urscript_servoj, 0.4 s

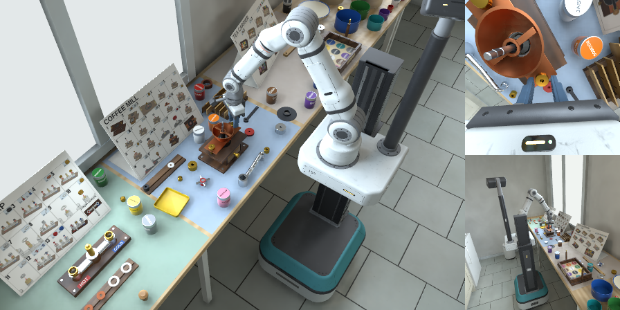R joints 78 28 122 0 31 -50, 149 -431 130, 0 0 -100, -47 -88 0, 31. Torso joints 595. Base. Camera 1116 265 1410, -50 -36 -78, -59 81 0
servoj([1.3687, 0.4837, 2.1219, 0.0034, 0.5407, -0.8784])
rq_move(183)
set_torso([0.595])
set_base([0.000, 0.000, 0.0000])

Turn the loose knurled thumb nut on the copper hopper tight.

servoj([1.3681, 0.4927, 2.1229, 0.0035, 0.5290, -1.7498])
